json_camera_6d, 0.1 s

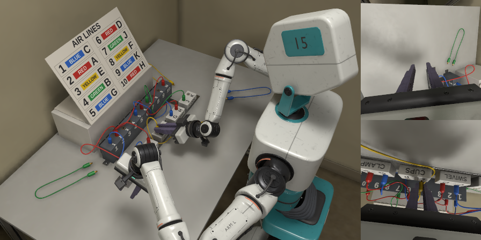R -90 35 1505, -77 0 63, -49 63 -60, 13. L -173 233 1183, -30 53 79, -82 -57 7, 36. Base. Camera 1173, 1 -69 -72
{"right": {"position": [-0.090, 0.035, 1.505], "rotation": [0.398, 0.777, 0.488, -0.491, 0.630, -0.602], "gripper": 0.013}, "left": {"position": [-0.173, 0.233, 1.183], "rotation": [-0.487, 0.629, -0.606, -0.819, -0.570, 0.067], "gripper": 0.036}, "base": [0.000, 0.000, 0.000]}

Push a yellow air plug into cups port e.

{"right": {"position": [-0.089, 0.043, 1.514], "rotation": [0.404, 0.776, 0.483, -0.492, 0.630, -0.600], "gripper": 0.000}, "left": {"position": [-0.173, 0.233, 1.183], "rotation": [-0.487, 0.629, -0.606, -0.819, -0.570, 0.067], "gripper": 0.036}, "base": [0.000, 0.000, 0.000]}
